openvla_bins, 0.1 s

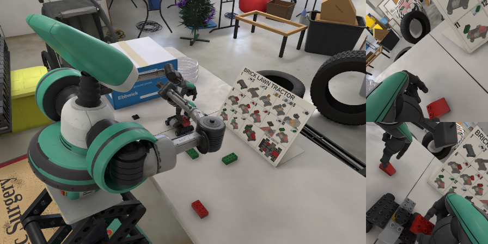R 10 -13 1323, -2 80 60, 84 -31 44, 15, tips 15 24 124, 15 64 125, 6 45 63, -10 42 56, -22 42 51. L 29 -117 1510, -1 79 61, -84 32 -43, 35, tips 15 -12 125, 15 -81 125, 6 -43 75, -9 -40 66, -22 -39 60. Base. Camera 1629, 1 -79 -62

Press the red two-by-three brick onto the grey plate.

127 130 130 128 128 128 1 128 128 128 128 128 128 128 128 128 128 128 128 128 128 128 128 128 128 128 128 128 92 128 128 128 128 128 128 128 128 128 128 128 128 128 128 128 128 128 128
